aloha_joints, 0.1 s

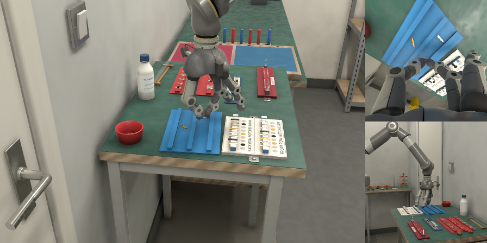R joints 9 46 -29 102 20 46 84, 532 -283 66, 0 0 -100, -88 -48 0, 1, tips 0 -14 176, 30 105 172, 0 10 178, -30 101 173. Torso joints 809. Base. Camera 636 616 536, -4 -87 -49, -100 5 -1
[0.152, 0.800, -0.501, 1.788, 0.355, 0.811, 1.464, 0.01, 0.000, -0.014, 0.176, 0.030, 0.105, 0.172, 0.000, 0.010, 0.178, -0.030, 0.101, 0.173, 0.809, 0.000, 0.000, 0.000]

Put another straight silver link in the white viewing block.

[0.164, 0.782, -0.534, 1.848, 0.406, 0.788, 1.524, 0.00, 0.000, -0.009, 0.174, 0.030, 0.112, 0.167, 0.000, 0.003, 0.175, -0.030, 0.101, 0.173, 0.809, 0.000, 0.000, -0.001]
